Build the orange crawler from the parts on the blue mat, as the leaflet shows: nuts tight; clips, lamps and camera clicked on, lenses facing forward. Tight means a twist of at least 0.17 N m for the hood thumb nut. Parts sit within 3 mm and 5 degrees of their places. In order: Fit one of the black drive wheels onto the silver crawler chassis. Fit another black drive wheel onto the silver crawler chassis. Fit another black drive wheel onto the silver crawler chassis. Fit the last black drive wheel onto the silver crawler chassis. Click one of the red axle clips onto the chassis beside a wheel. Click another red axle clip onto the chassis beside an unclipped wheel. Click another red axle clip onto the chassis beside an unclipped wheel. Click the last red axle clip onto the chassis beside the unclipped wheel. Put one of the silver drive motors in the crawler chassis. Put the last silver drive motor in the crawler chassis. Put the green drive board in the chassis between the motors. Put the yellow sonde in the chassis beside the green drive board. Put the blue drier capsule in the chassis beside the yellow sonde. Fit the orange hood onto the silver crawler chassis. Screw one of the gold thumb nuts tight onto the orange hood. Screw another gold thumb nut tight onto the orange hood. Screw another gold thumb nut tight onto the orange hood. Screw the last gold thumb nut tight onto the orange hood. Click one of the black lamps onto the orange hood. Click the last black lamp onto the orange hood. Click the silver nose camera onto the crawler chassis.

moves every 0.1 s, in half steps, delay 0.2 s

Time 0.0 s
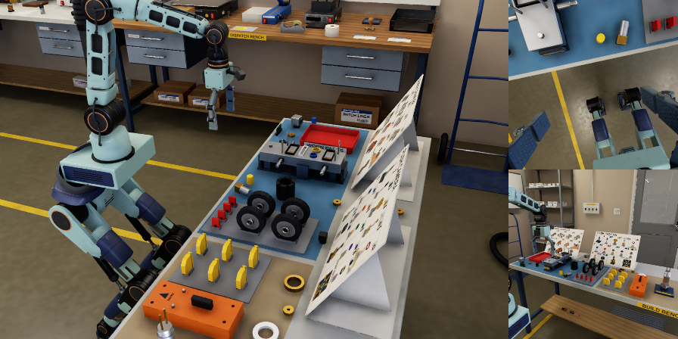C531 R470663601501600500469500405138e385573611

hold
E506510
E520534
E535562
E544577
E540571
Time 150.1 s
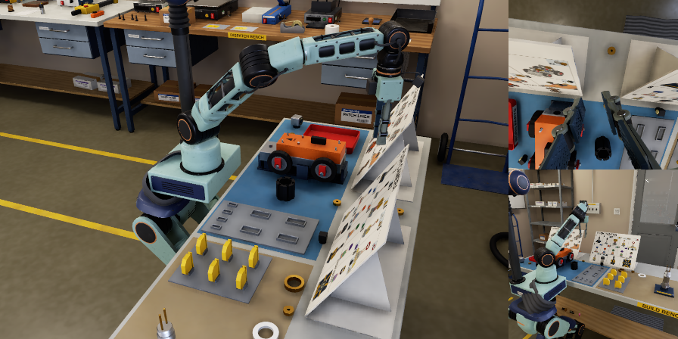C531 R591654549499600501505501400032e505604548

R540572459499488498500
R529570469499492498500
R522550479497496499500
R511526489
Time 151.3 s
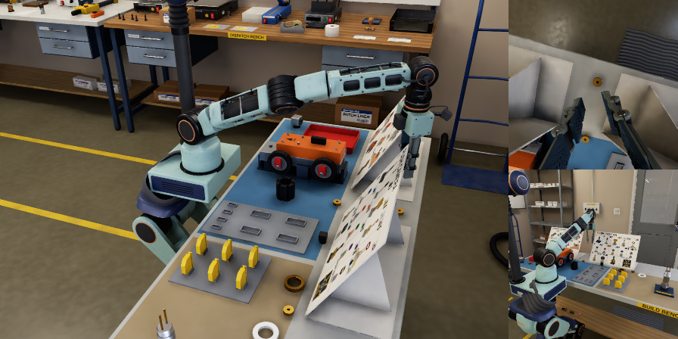C531 R606674538500600501519501402032e520624547

R509582490499500503500e504546477
R499584496497502503500
R486570497497506499500
R481552495498508494500
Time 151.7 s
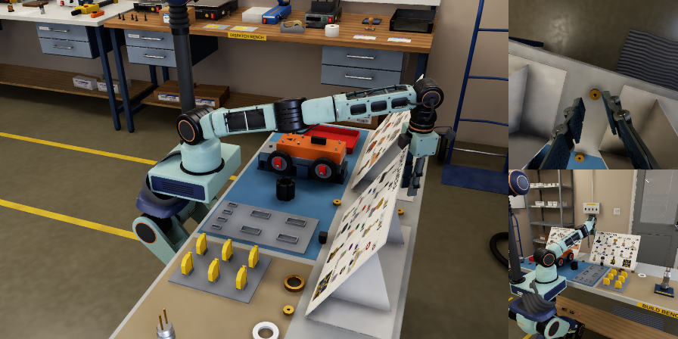C531 R608689536498600501519501402032e522634544

R483526496
R493510498
hold
hold
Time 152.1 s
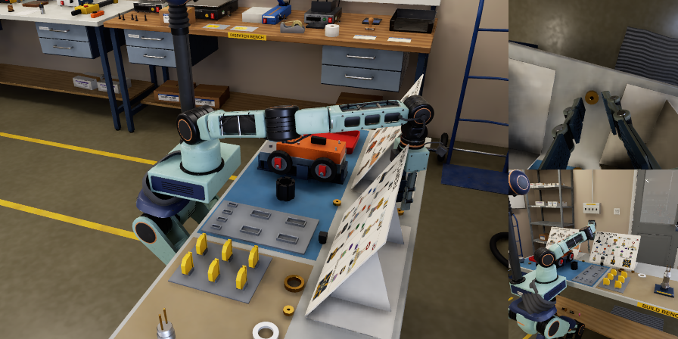C531 R604699535501600499516499401032e516635534

R499518503
R498536505501502502500
R499542503
R501532502
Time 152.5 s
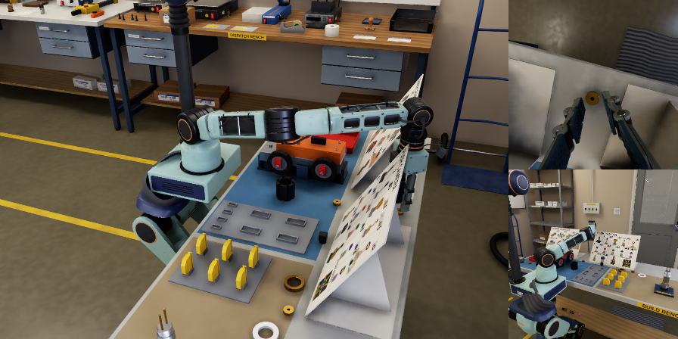C531 R604702535500600500515500401032e516637533

R500518500
hold
hold
R500500500500500500468
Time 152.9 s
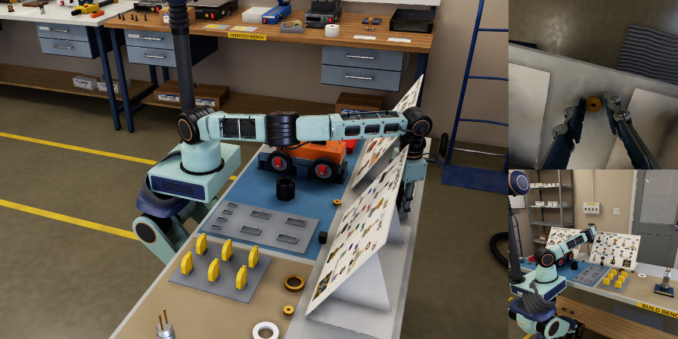C531 R604707536500600500515500401031e516639533

hold
hold
hold
hold
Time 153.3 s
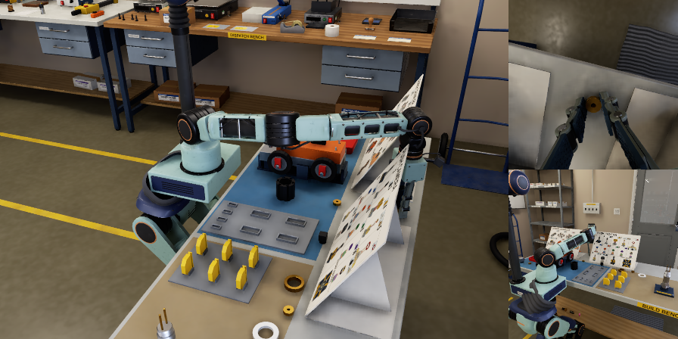C531 R604707536500600500515500401024e516639533

hold
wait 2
R499476498
R503450497
R511436500501496502500
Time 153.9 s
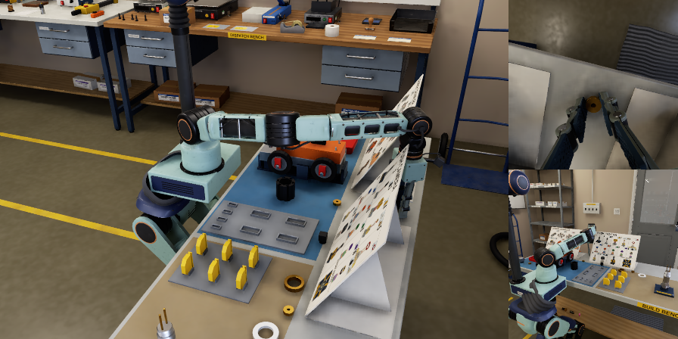C531 R604707536500600500515500401024e516638533

R519438503501492504500
R516448507
R508456503500498500500
R504458500501498497500
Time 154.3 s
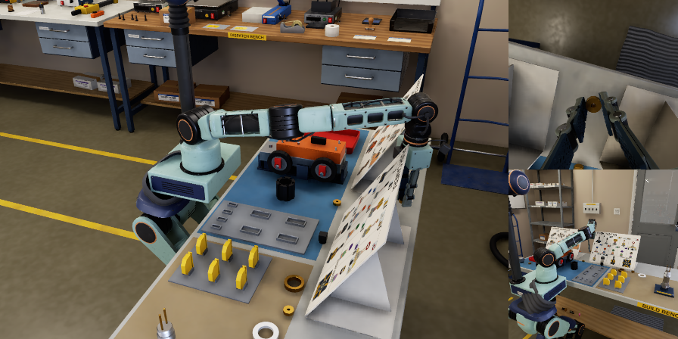C531 R607693536498600501518501402024e521635541

R505460502501496497500e514504514
R499454503500498500500e511508513
R487440505500504500500e498482507
R478432509497506499500e481460497
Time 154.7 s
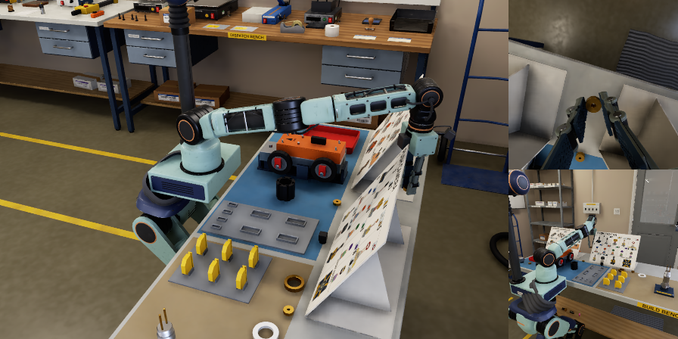C531 R608684536500600502520502402023e523635544

R470442512497506499500e468454485
R472464511498506501500e470464484
R484484504e484484493
hold
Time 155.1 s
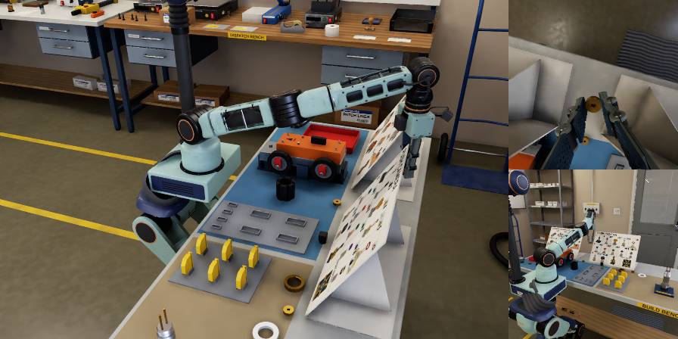C531 R603671538500600500516500401024e517626542

hold
hold
R489478515500472500500
R478452530500440500500
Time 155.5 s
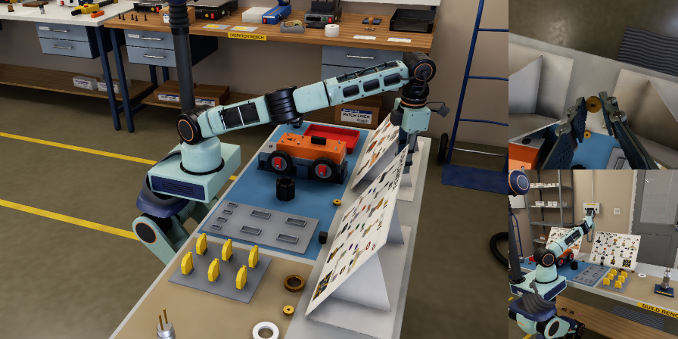C531 R602670539500600500515500401023e517625542

R469432540499418498500
R468428545502406499500e478456511
R467432547503402501500e477450518
R467442552503402501500e478456515
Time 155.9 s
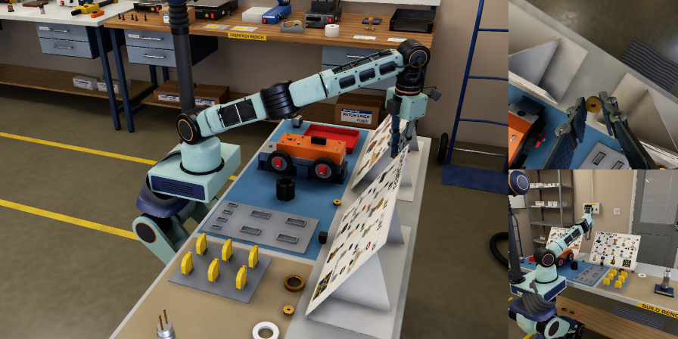C531 R597660545501600500559499419023e512618542

R466470550500400500500e468462502
R467500547500400500500e466476485
R467518547502402499500e469490476
R467524547503402501500e470490479
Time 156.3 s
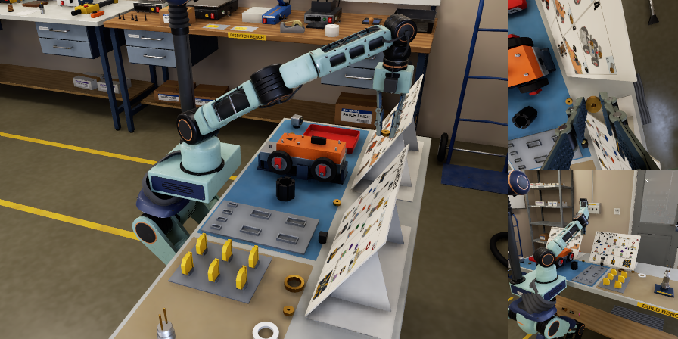C531 R590650555500600500596500472024e508611543

R465526548503402501500e475496480
R465528548503402501500e484508476
R467528547500402500500e484506481
R468526549500400500500e486502486
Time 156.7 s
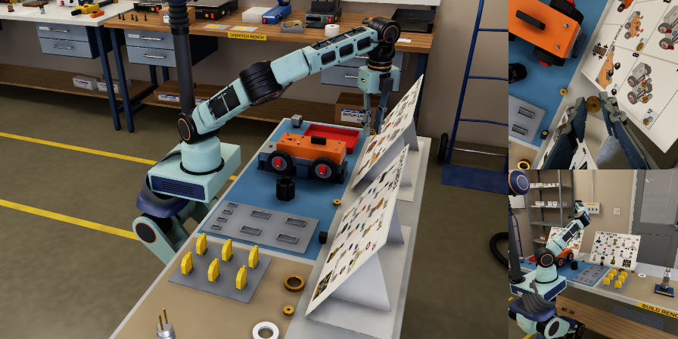C531 R582656567500600500586500552023e500609537

R466526550502400499500e492510484
R465528548503402501500e500524478
R467528547501402502500e509530479
R468528549500402500500e512534482
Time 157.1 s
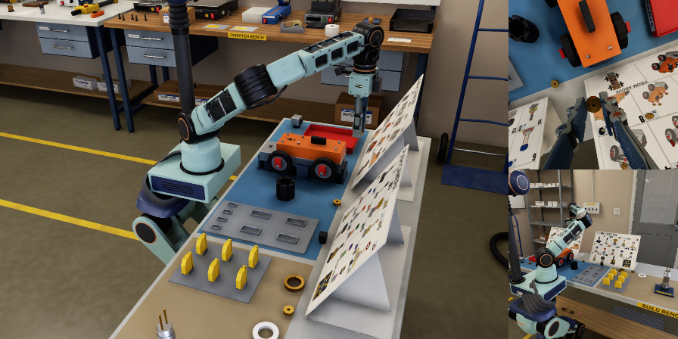C531 R574662577501600500527500596023e498611534

R468528549501402502500e516536485
R470526544501408502500e516536487
R477528535501428502500e515532490
R485528521500456500500
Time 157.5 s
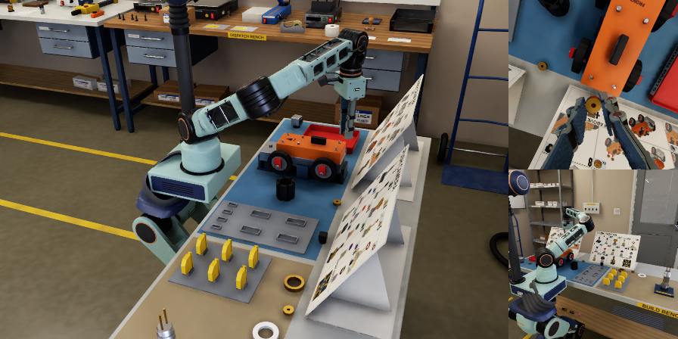C531 R568667586501600499464501593023e500617531

R493518509503480501500
R499506503
R500500500500500500500
hold
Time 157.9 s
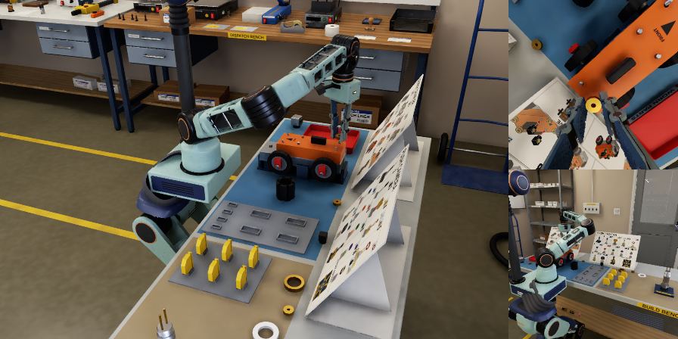C531 R564673592500600500432500573023e503622529

R501502502
R504506511
R506510521500498500500
R505514519
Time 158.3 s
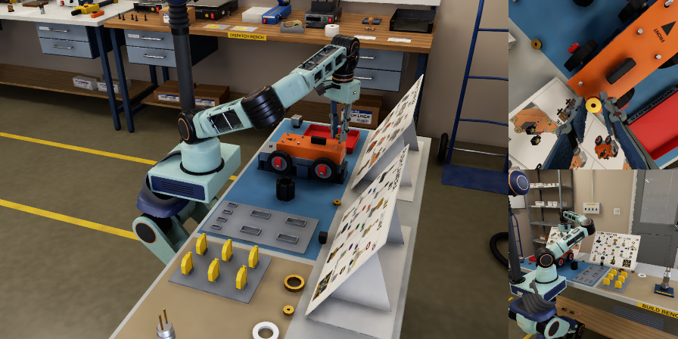C531 R564673592501600500432500573023e503622529

R503516507
R501516502
R500514500500508500500
R500510500500550500500
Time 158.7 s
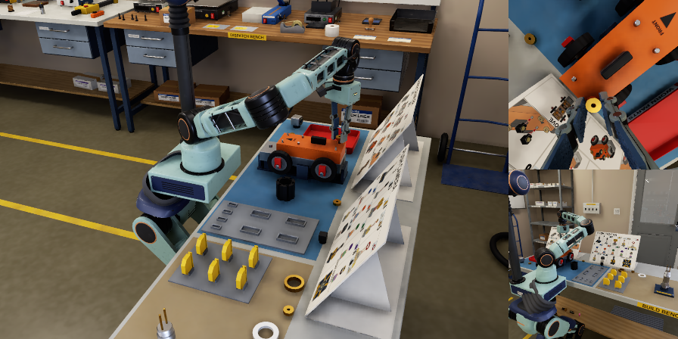C531 R565676595501600500431501573023e505623531

R499504503502594499500e483470507
R500502504501614497500
R500502504500616500500
R500502504500620500500e480454521
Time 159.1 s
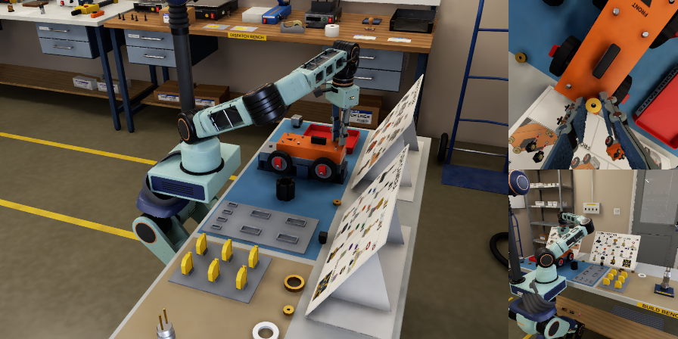C531 R565678595501600500472500596023e502617532

R500502504500620500500
R501502504500618500500
R500502504500616500500
R500502504500618500500
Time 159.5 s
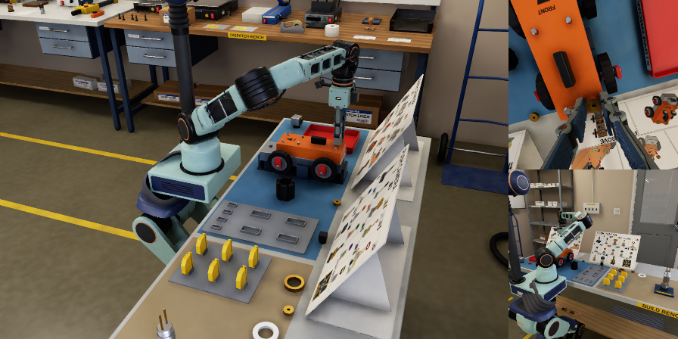C531 R565678595500600500557500582023e497607537

R500502504500618500500
R500504504500620500500
R500504504500618500500
R500504504500618500500
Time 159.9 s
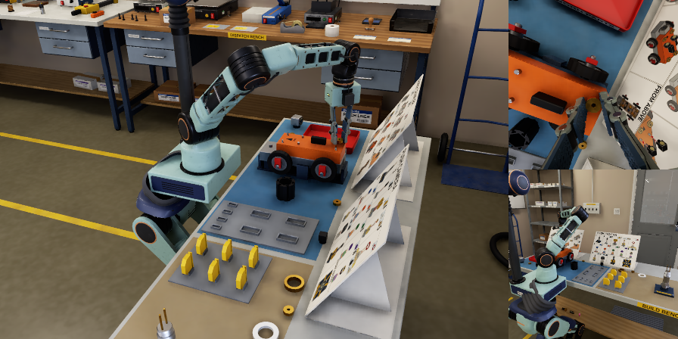C531 R565678595500600500600500507023e492596546

R500504504500618500500
R500504504500620500500
R498504505500620500500
R498504505500616500500
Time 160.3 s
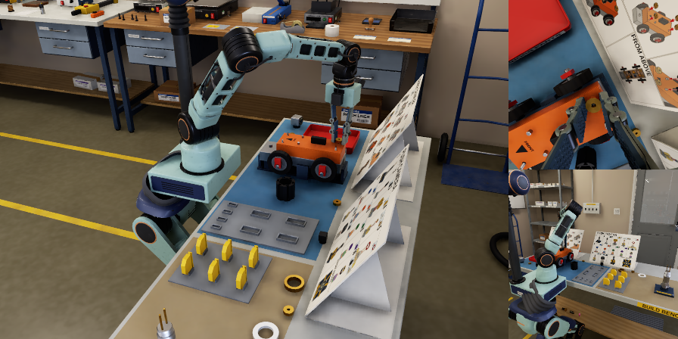C531 R566678595500600500576499435023e489590553

R498504505500618500500e491482532
R498504505500620500500e495488521
R498504505500618500500e497494510
R496504506500616500500e500500500
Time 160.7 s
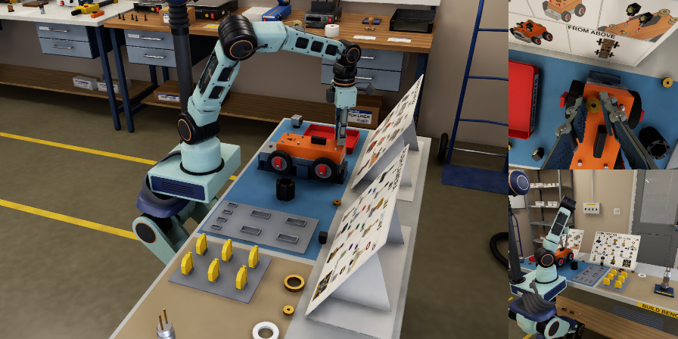C531 R566678595501600499497500400023e487585561

R496504506500618500500e500502496
R496504506502618499500e500502496
R497504508502616499500e499500503
R497504508502618499500e500498504
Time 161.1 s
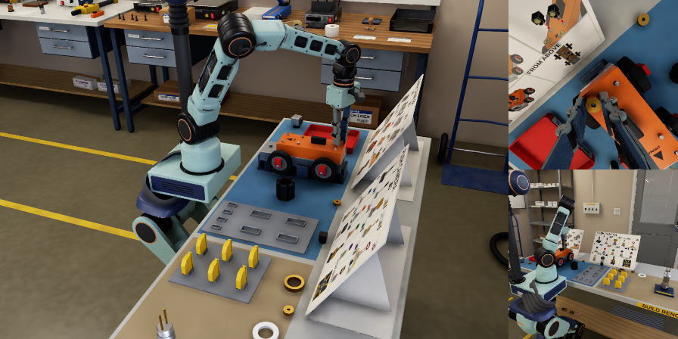C531 R566678594501600499414500449023e486584562

R497504508502618499500e501498502
R497506508502618499500
R497506508502614499500
R497506510500598500500
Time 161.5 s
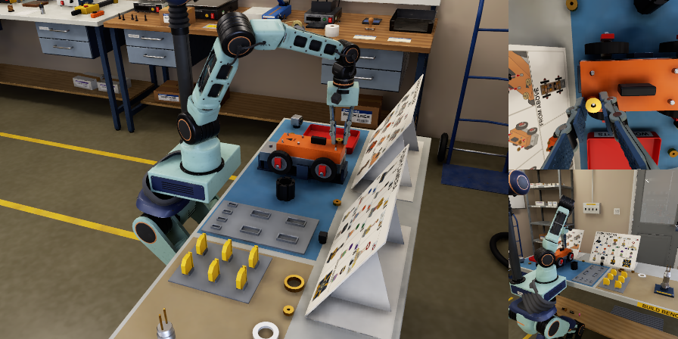C531 R565678594501600499403501524023e486584563

R497506510500580500500
R497506508503564501500e493488542
R497506508503538501500
hold
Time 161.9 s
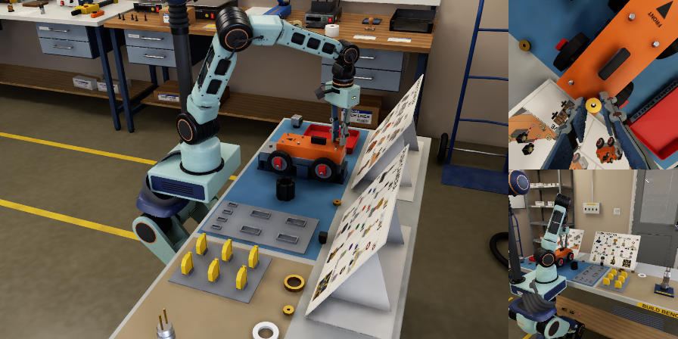C531 R565678594501600499450501587023e484580571

hold
R496506506500500500511
hold
R496504506501498502500
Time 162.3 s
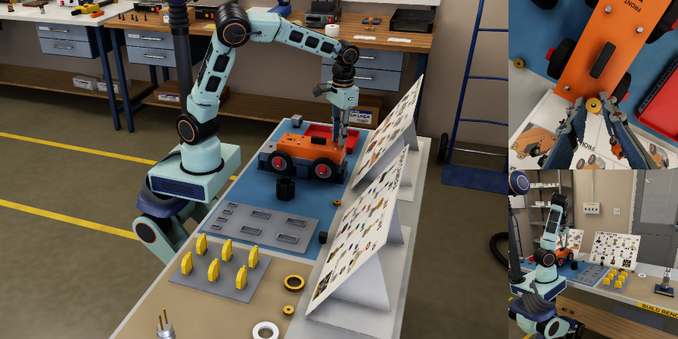C531 R565678594501600500460501592023e483580573

hold
hold
R500486500
R500458500
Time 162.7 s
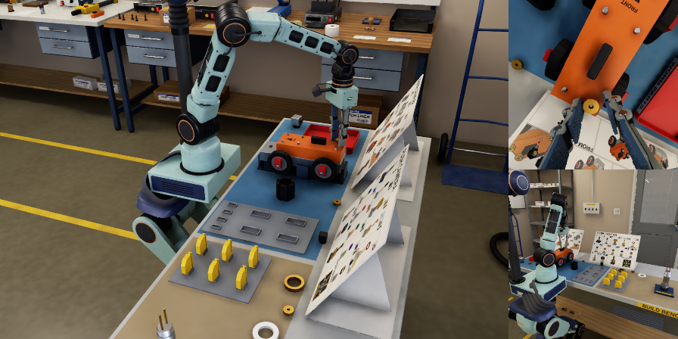C531 R565678595501600500461500592035e483580573

R500434500e487494499
R500424500501500502500e489496494
R501430497e495500493
R500440500e497500497
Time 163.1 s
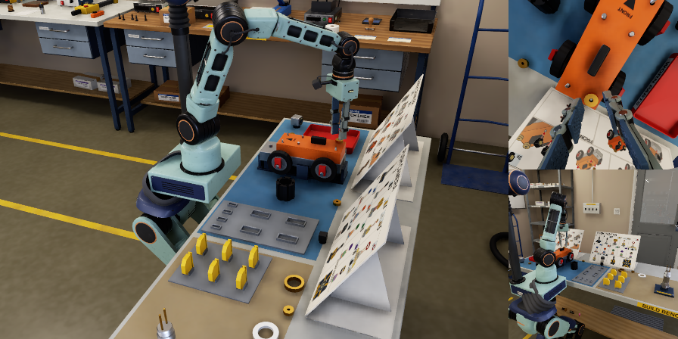C531 R565668595501600500460500592035e481579573

R498462501
R500484500
hold
hold
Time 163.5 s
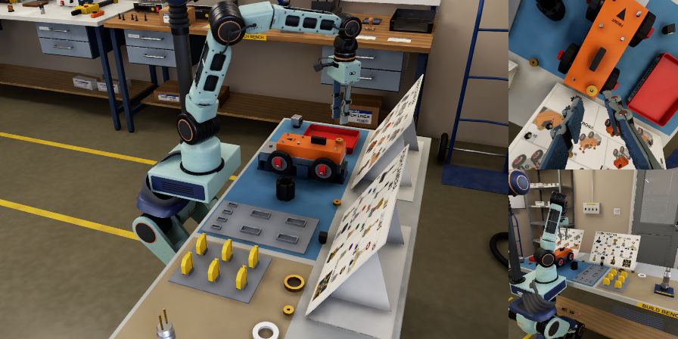C531 R564657595500600500460500592035e479579573

hold
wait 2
R500500500500498500500
R498498501500496500500
R498496501500494500500
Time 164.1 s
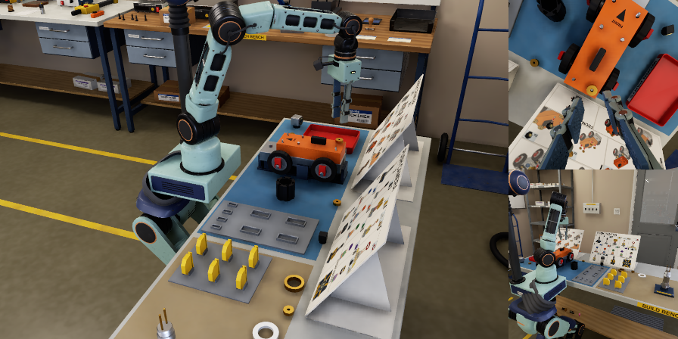C531 R565657595500600500460500592035e480579573

R497496499502492499500
R499494496504490499500
R496492495504486499500
R496490495504482499500
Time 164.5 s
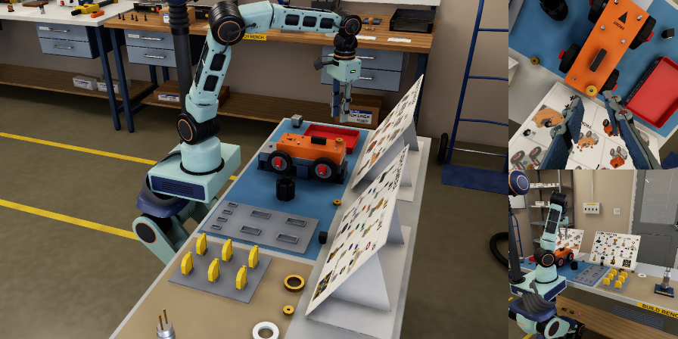C531 R564656595500600501455499589035e479578572

R496488495504480499500
R494486496505478496500
R494484496505476496500e484496491
R493484494505472496500e484498487
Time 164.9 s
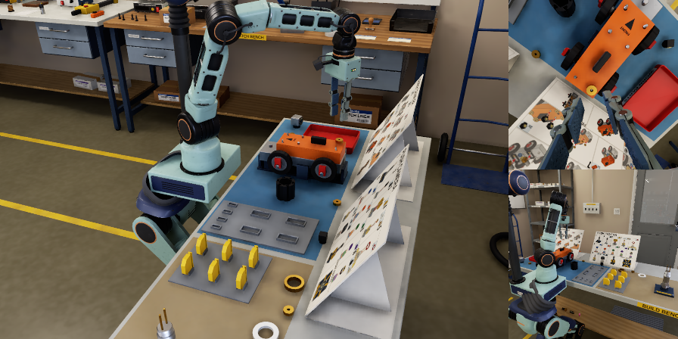C531 R564654594501600504443497582035e476578572

R493484494505470496500e481498490
R491482495506468493500
R490480496505464491500
R489480494503462492500
